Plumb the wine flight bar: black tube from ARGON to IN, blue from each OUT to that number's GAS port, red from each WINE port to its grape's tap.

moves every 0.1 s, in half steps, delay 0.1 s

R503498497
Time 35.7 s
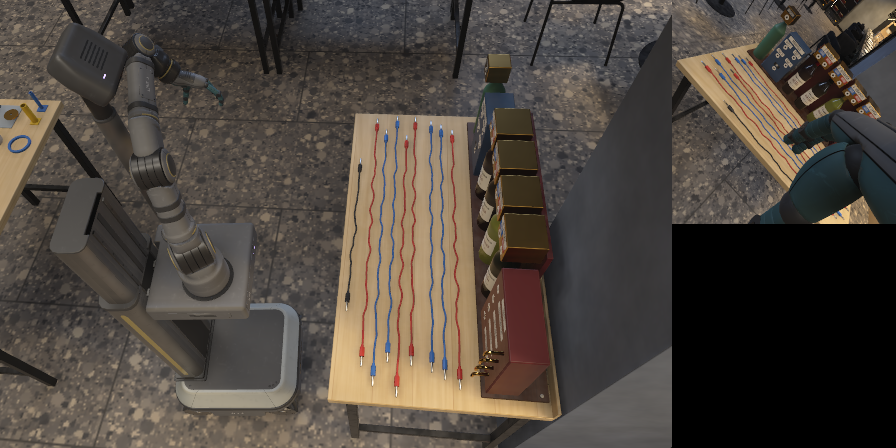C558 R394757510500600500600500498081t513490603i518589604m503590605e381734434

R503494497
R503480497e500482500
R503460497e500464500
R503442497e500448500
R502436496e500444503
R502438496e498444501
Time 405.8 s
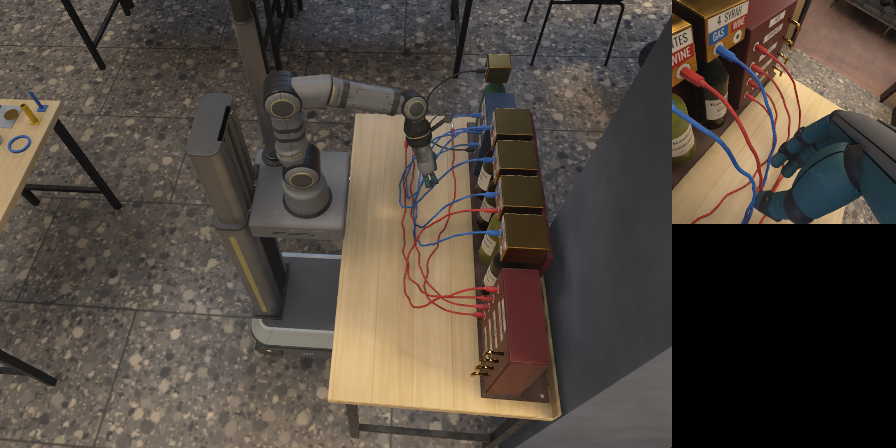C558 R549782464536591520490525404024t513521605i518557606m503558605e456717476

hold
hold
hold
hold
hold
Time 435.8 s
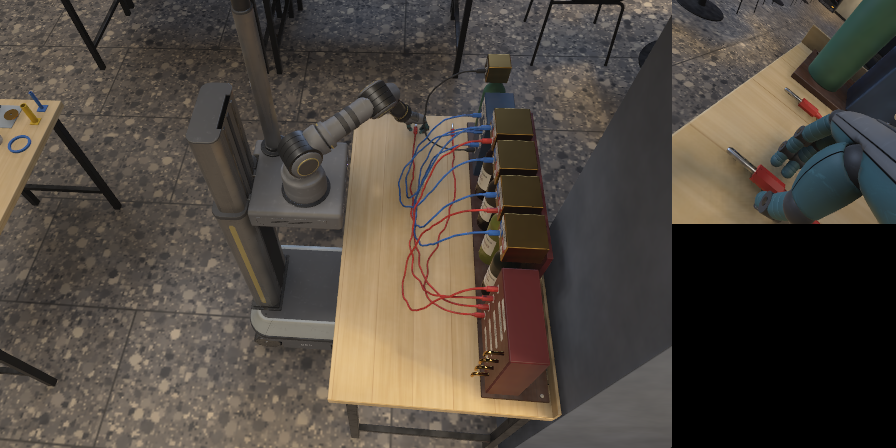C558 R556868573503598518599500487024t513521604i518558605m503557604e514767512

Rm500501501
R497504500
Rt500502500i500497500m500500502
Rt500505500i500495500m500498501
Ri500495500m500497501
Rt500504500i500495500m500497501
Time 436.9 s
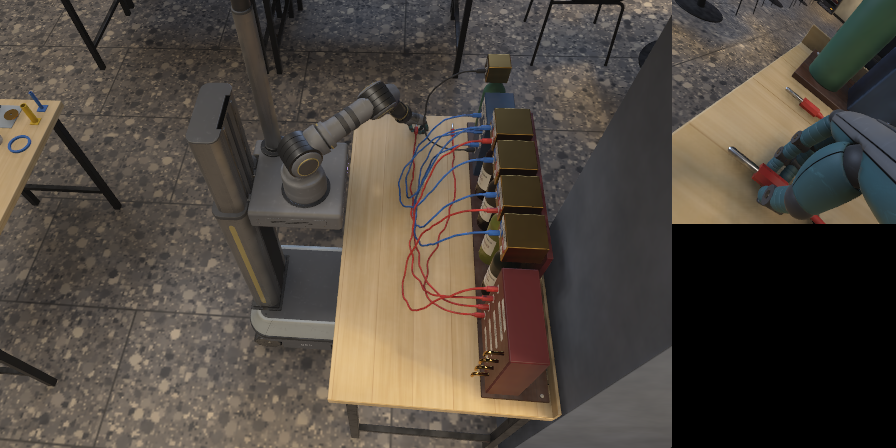C558 R556868573503598518599499487014t512525605i518551606m503551605e514767512

Rm500495501
hold
Rt501506499i499495499m500501500
Rt501515496i499491497m500499498
Rt502521493i499487495m500496497
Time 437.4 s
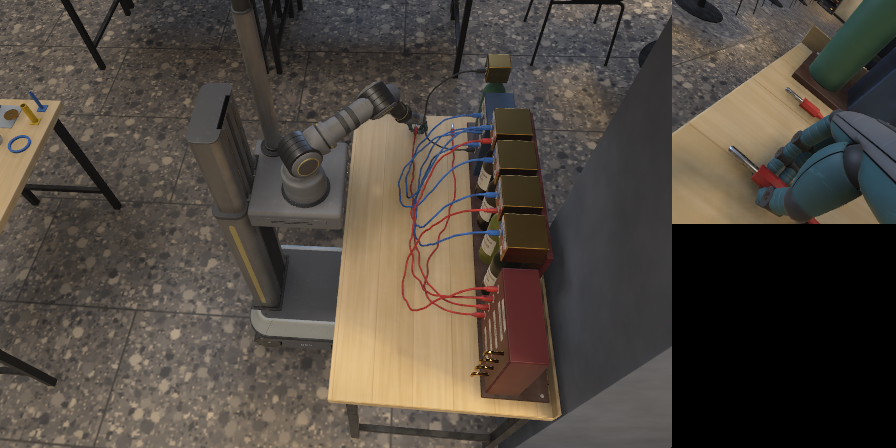C558 R556868574503598518599499488011t513526604i518549606m503549604e514767512

Rt502520493i499487495m500494498
Ri499486494
Rm501494498
hold
Ri500487495
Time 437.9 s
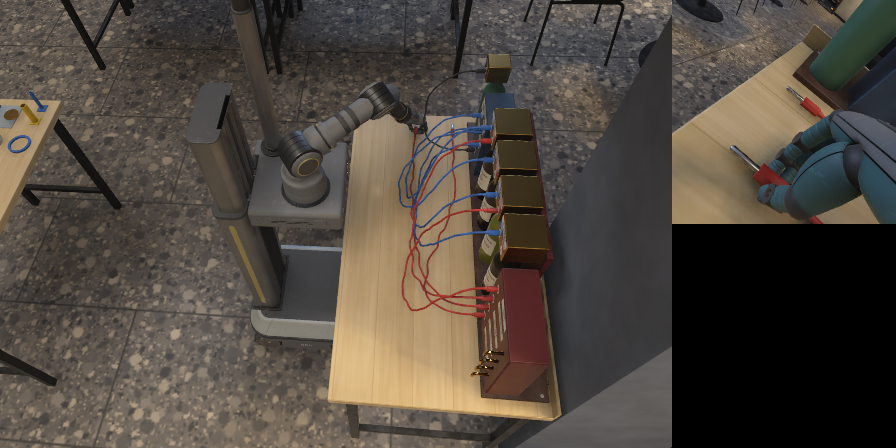C558 R556868574503598518599499487010t513527604i517549605m504549604e514767512

hold
hold
R499498498
R496490498
R486480499501500504500
R473468502501498507500t501517494i499489496m500496499
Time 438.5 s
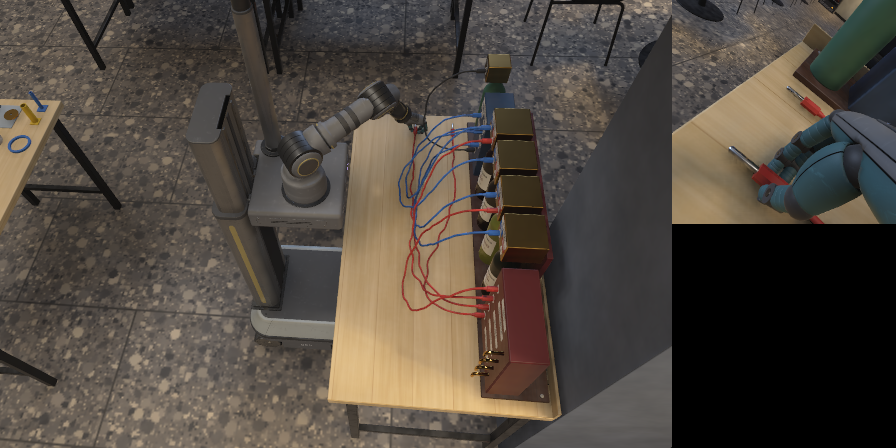C558 R555868574502598518599500488010t513527604i518549605m504549604e514767512

R450460503502496512500t501514496i500491497
R429462502500494516500e496458480
R406466501501492520500
R392472499501490523500t501515495i499490496
R382478500502490524500t502517494i498489495m500494497
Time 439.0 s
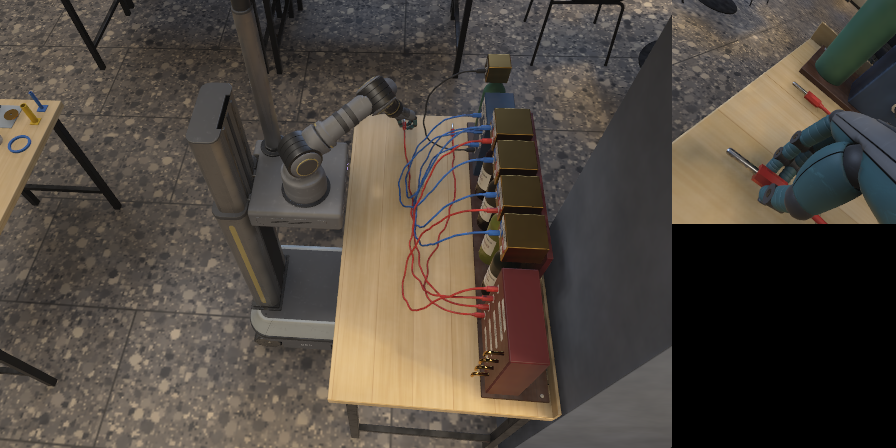C558 R538860574490598519599512493010t512527604i519548605m504550605e513758508

R380482497502490527500t503519493i498488495m500493497
R377486494502488527500i499488495
R377488491500488528500
R378490485499488527500
R378494482499488527500
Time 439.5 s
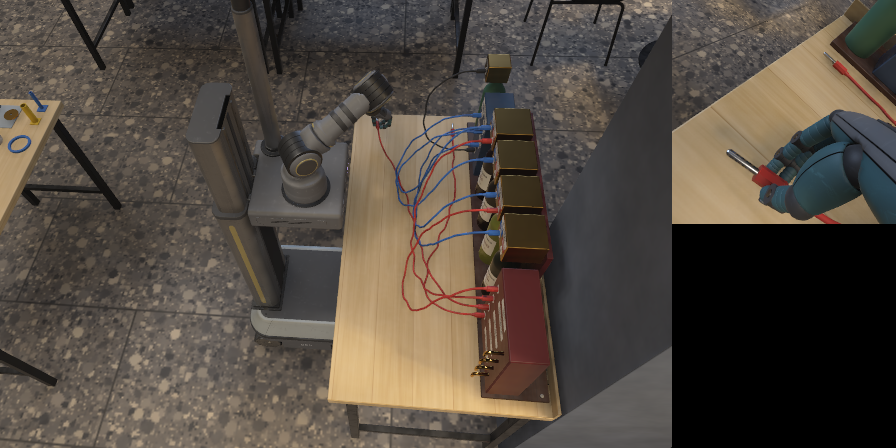C558 R513858573471594518596529500010t512527604i518548605m503550605e511752506

R380496476499488527500e498490488
R382498469499490527500
R384498462499490527500
R390498457499490527500
R408500452498494525500
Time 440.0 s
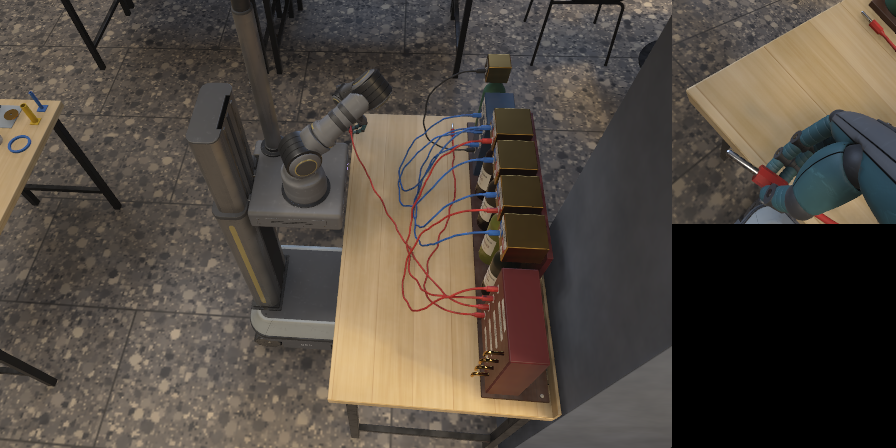C558 R489857566454587514589546507010t512527604i518548605m503550605e510750504

R435498450495500522500
R479494450496510517500
R524488451495520510500t504517494i499489496
R568478450494532502500t504513495i499492497m500494497
R600470447493540498500
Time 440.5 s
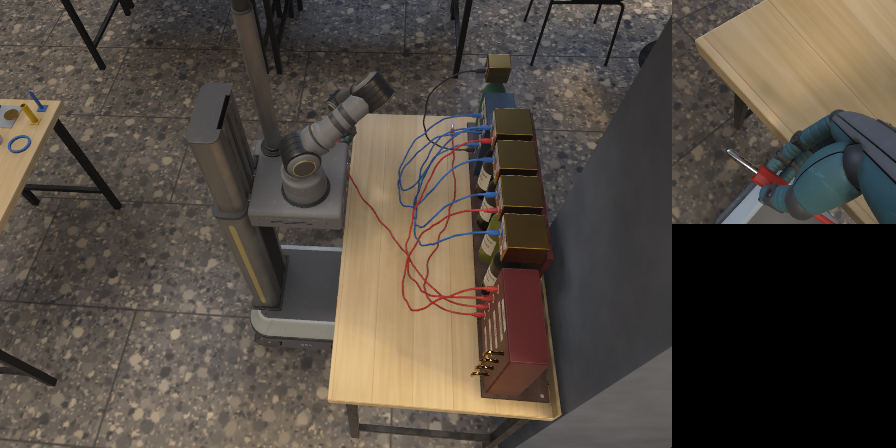C558 R488856558448584516585553498010t512527604i519549605m503550605e511747498

R614460440492544496500
R616452433490546495500t502514496m500495498
R607442425490548495500e477456420
R596436419490546495500
R577432409489546496500t502516495i499489496
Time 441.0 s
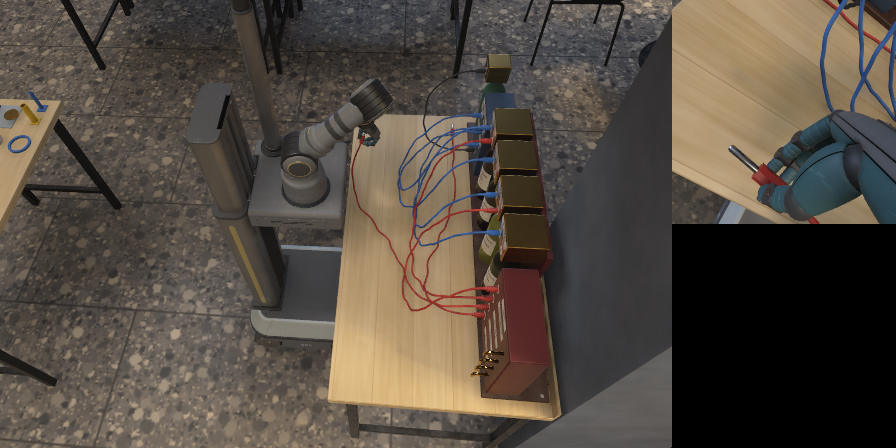C558 R510846545457586527581550469010t513527604i518549605m503549605e508738482

R557430400489544499500t502518493i499488495m501494497
R535430389486542502500t502520493i499487495
R522430380482540507500
R514430373482538510500t502519493
R511432370482538513500m500493497
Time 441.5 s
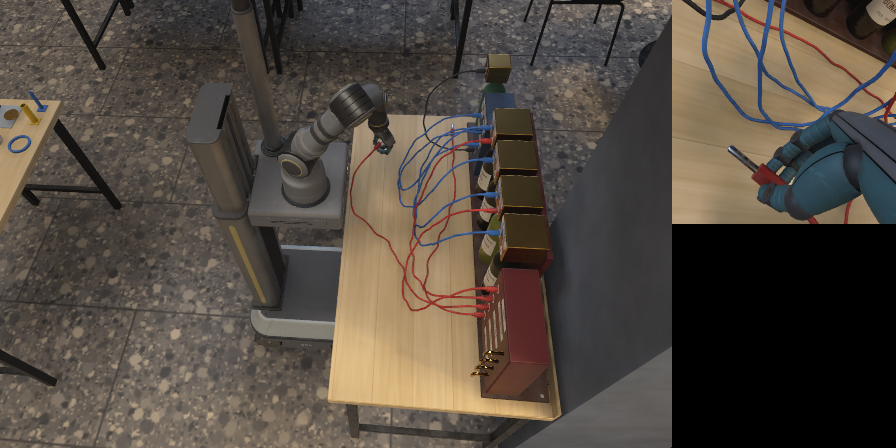C558 R518832523465589530567546442010t513527604i519549605m504549605e493727468

R513434369485538513500
R517436368488538510500
R521438367490538506500e417494436
R523440366493538501500
R524440364493538495500
